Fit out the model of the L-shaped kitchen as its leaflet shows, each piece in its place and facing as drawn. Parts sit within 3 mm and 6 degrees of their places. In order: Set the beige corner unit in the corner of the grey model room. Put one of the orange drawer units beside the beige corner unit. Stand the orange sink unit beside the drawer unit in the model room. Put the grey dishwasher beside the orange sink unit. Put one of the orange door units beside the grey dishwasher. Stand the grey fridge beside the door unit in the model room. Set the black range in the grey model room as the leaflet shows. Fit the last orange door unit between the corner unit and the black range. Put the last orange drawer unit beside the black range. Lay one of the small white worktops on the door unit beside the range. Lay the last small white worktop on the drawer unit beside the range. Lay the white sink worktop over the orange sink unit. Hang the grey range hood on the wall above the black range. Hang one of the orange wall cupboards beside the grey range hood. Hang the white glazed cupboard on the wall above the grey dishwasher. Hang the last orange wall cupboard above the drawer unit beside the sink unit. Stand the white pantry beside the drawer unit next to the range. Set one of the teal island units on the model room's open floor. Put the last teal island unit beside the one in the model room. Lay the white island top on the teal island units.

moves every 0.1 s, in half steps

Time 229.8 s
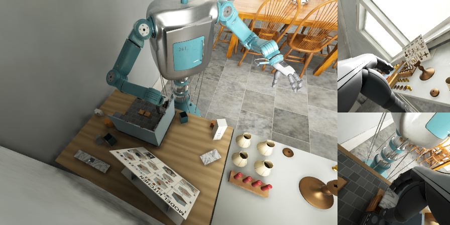C556 R477694387492599487547516587044t515515624i523574625m507574625e415648412 L641655389523585453463552577096t515512623i521394624m504394625e627652498

R503570500497470500500
R497532503
R499506501
hold
R500500500500500500500
R506502497501496501500
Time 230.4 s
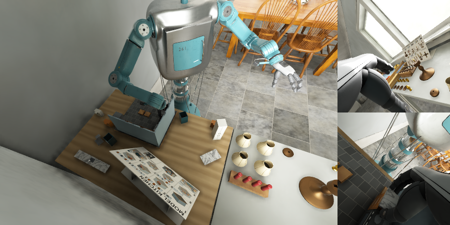C556 R477700387494599485539516591044t515515624i523574625m507574625e418650412 L641654389523585453463552577096t515512623i521394624m504394625e627652498

R514508494500490503500
R514508494500488503500
R507504499
hold
hold
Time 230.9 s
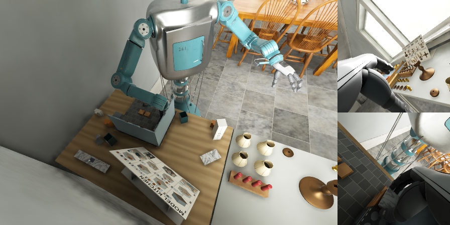C556 R479702387493599485533517593044t516515624i523574625m507574625e421651410 L641654389523585453463552577096t515512623i521394624m504394625e627652498

R500504500i500493499m499492498
R500510500
R500512500
R500512500
hold
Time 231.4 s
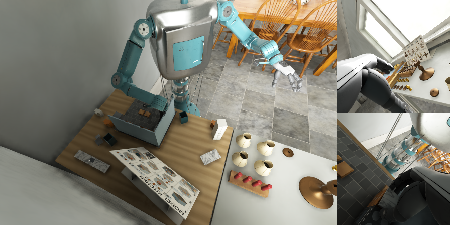C556 R479704386493599485533517593044t516515624i524574625m506573625e422652411 L641654389523585453463552577096t515512623i521394624m504394625e627652498

hold
Rt499513498m500493498
Rt500506499i500497499m500497499
Rt501500500i500501500m500500501
R501498501t500499500m500501500
R501496501t500499500i500502500m500502500
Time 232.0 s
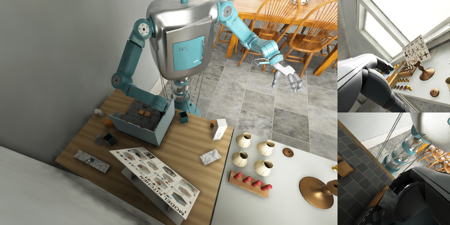C556 R479704387493599485533517593047t517513624i524575625m506575626e422652411 L641654389523585453463552577096t515512623i521394624m504394625e627652498

Rt500498500i500502500m500502499
R500494500t500497500i500503500m500503500
R496478499500502500500t500497500i500503500m500503500
R490460496500508500500t499500500i500504500m500505500e482476490
R475442486501526499500t499502500e460456489
